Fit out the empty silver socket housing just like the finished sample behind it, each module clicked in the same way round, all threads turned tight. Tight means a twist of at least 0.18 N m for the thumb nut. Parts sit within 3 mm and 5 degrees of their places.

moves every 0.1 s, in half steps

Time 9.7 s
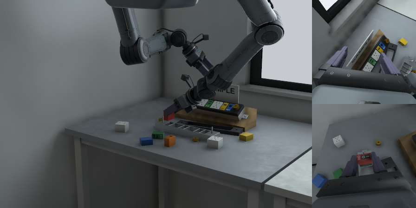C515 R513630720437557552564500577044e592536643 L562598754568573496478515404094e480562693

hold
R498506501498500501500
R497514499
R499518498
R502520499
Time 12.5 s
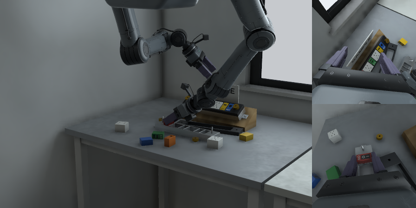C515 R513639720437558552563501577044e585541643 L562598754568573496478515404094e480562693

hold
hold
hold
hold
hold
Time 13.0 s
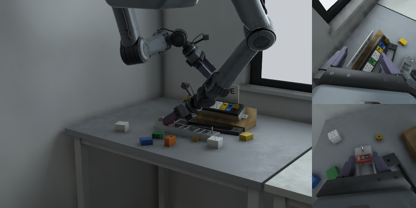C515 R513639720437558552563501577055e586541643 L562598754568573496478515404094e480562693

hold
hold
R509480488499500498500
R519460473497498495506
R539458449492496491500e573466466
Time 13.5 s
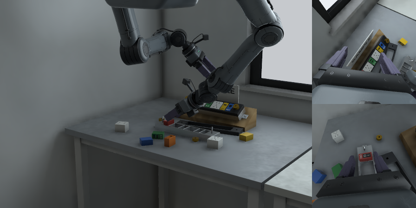C515 R516633716438560550563500578055e592537642 L562598754568573496478516404094e480562693

R553466429489494490500e578462451
R559478416490494487500
R563488414489492486500e561462450
R563496414489492486500e553470441
R563500414490492487500
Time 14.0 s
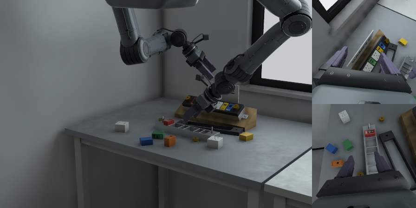C515 R533629693444572540558500581061e610527628 L562598754568573496478515404094e480562693

R563506414490492487500
R566510415489494486500e534476440
R563514414489494486500e528482437
R558520417489492486500
R546524440493494488500
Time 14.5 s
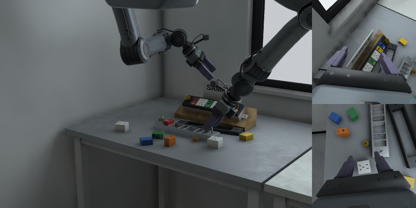C515 R550632670452583529553500585061e619520613 L562598754568573496478515404094e480562693

R530522464496498493500
R514514480
R503506494
hold
hold
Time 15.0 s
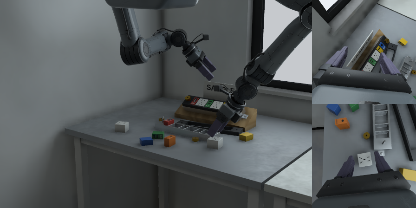C515 R552635667454584528552500585061e620520611 L562598754568573496478516404094e480562693

hold
hold
R500512500500498500500
R499526498500496500500
R497530499
R498526501500500500473
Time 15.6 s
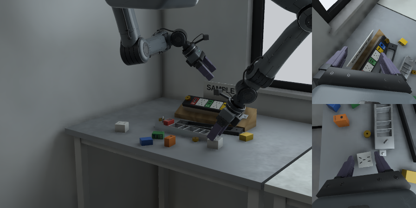C515 R552640667453584527551500586061e618523612 L562598754568573496478516404094e480562693

R500518500
R502510499
hold
hold
hold
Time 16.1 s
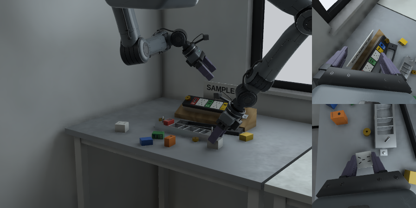C515 R552642667453584528551500586044e617524613 L562598754568573496478516404094e480562693

R495474508500500500490
R488450519500502500490
R475440540500504500500
R458442559500504500500
R448450573500506500500
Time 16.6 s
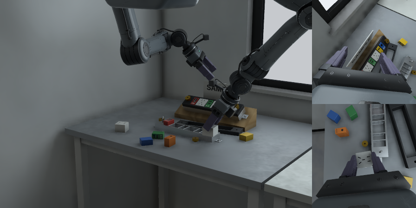C515 R547630675454584529553500585044e619520616 L562598754568573496478515404094e480562693

R446462581500508500500
R443474585500508500500
R442484586500508500500
R441490584500508500500
R442498583500508500500
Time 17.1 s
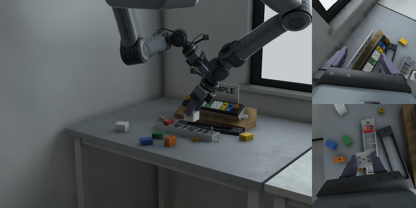C515 R531624698456584532559500580044e610524634 L562598754568573496478516404094e480562693

R443510585500508500500
R446522578500506500500
R461530556502504499500
R481532530502504499500
R494520510
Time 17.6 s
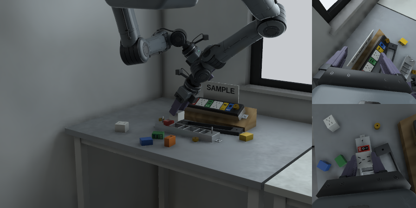C515 R519630715458584534564500577044e595531647 L562598754568573496478516404094e480562693

hold
hold
hold
R499510498
R499520498
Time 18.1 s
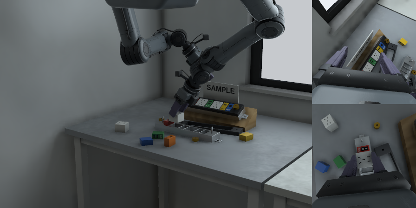C515 R519631715458584534564500577044e594532647 L562598754568573496478515404094e480562693

R499522498
R500520500
R500516500
R500512500
R500510500
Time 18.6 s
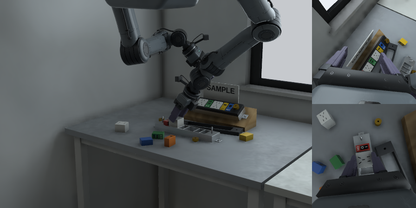C515 R519636715458584535564500577044e591534647 L562598754568573496478516404094e480562693

R500508500
hold
hold
R502508499
R502516499
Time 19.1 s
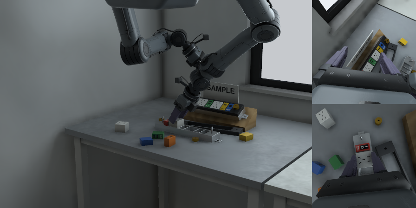C515 R519638715458584535564500577044e591535647 L562598754568573496478516404094e480562693

R502522499
R500522500
R500522500
R500524500499500498500
R502518499
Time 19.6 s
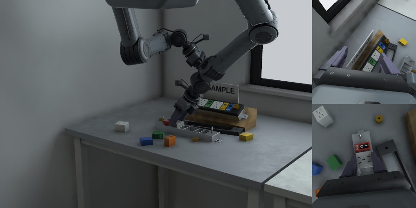C515 R519640715458584535564500577044e589536647 L562598754568573496478515404094e480562693

hold
R502510499
R502502499
R502500499
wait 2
R502500499499500498511
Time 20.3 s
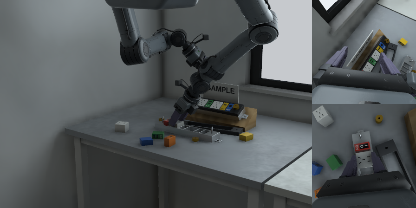C515 R519640715458584535564500577044e589536647 L562598754568573496478516404094e480562693

hold
hold
hold
hold
hold
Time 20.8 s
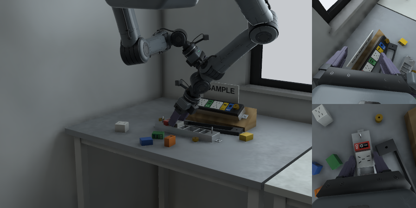C515 R519640715458584534564500577055e589536647 L562598754568573496478516404094e480562693

R498500501
hold
R498500501
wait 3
L498502501
L487508505505502504500
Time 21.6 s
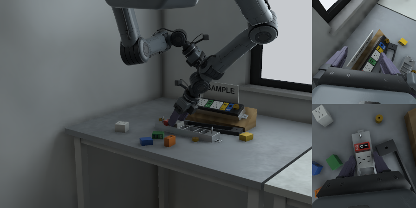C515 R519640715458584534564500577055e589536647 L562598754568573496478516404094e480562693

L467518510512504509500
L444526515521508511500
L423534520527514519500
L406540521533518525500
L389538521538524529500
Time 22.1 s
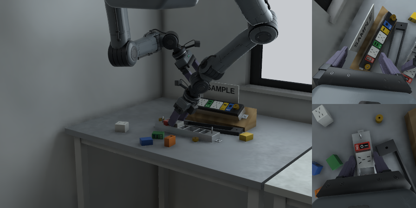C515 R519640715458584534564500577055e589536647 L545606759556582507465531412094e466564691

L376534515543532533500e395498483
L375528509543540537500e388490480
L374520500540544539500e383480483
L381510491538550540500e380470485
R498502501 L389500482536556541500e381460487
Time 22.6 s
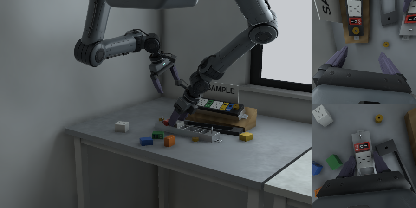C515 R519640715458584534564500577055e589536647 L511612760531592524424539449094e435560687

L400494473531558540500e387452490
R500500500 L414488465524556537500e397446496
L427484459519554535500e409442500
L442484457514552531500e422444502
L454486458510546524500e436448505
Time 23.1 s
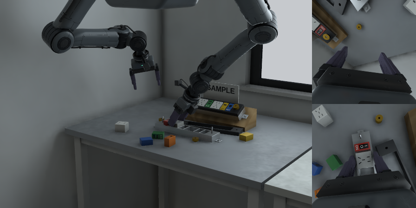C515 R518640715458584534564500577055e589536647 L489609750514594532401514504094e408546685

L461486462508540521500e449454504
L473488470505530516500e464464505
L484492477502520511500e478476506
L493496488501512506500e488486503
L497498495e497494499
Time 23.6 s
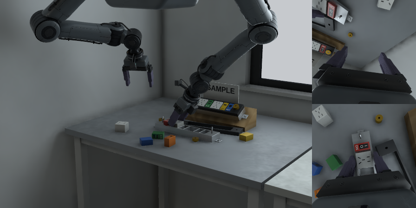C515 R519640715458584534564500577055e589536647 L482606742510594533404500529094e398537687

hold
hold
R500496500500502500500 L497502499498500501500
R499480498496514498500 L484512481492500502500e518516457
R499464494493528492506 L469522460484500505500e533522427
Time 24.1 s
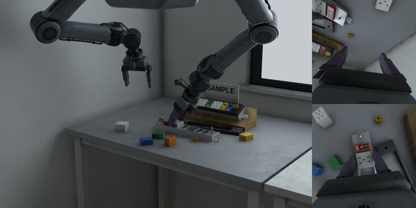C515 R518638715460585535567500574055e590536647 L481607741509595530404500530094e400538682

R498462489488546488500 L452538442476500507500e544526413
R497470488484560489500 L445550435473500509500
R495480487482564490500 L445562435473500509500
R495486487481560491500e464526498 L452564442476500507500
R497492490488538495500e474508511 L470540464485500506500
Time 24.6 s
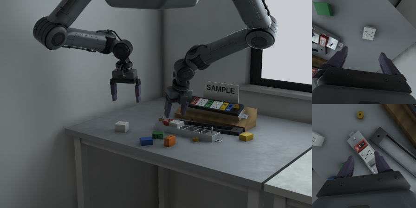C515 R518631712488593535595501532061e586540644 L467621724503600508405501530094e406541667

R499498498496514498500e493488523
R504500500499506498500e498482524 L501506497498500501467
R500498493490526499500e479510503 L490536487494500501500
R493494483483550499500 L478568474489500502500
R488494479478562499500 L478570478492500502500
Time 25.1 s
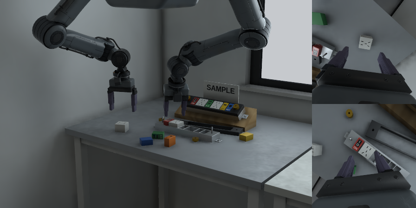C515 R518630710496595531599501512061e581542646 L465628721501600503405500530088e405540669

R491494480477566500500 L489550490
R491494480477566504500 L500526500
R488496479478566506500 L500508500
R487498478479566508500 L500500500500500500500
R485498479481566511500
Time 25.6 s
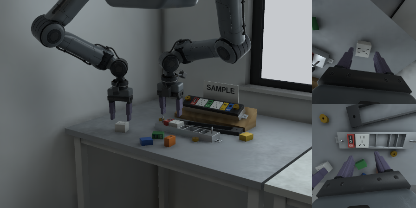C515 R514628704504600508584501447061e562552642 L462637719500600500405500530061e404540671

R486498480483564515500e466508502
R484500481484564516500e491496512
R484498484487566517500e496502498
R481498483490566518500 L500500500
R481500483491564519500
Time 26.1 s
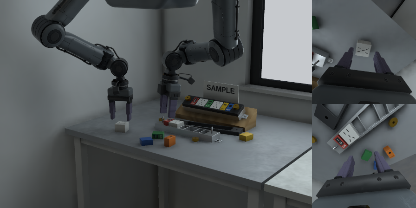C515 R510628699489599496537500407061e557554639 L463637719500600500405500530061e404540671

R481500488494564522500e489530442
R482502490499564522500e487532424
R483502487501564521500
R483502491503566521500
R485502495506566522500
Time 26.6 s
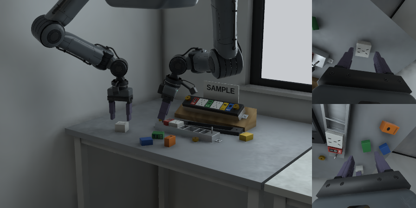C515 R505628696469595508476500403061e555562620 L462637719500600500405500530061e404540671

R486502492509564520500
R486502492512564521500
R485504495516564519500
R489504497516566516500
R489504497520566514500
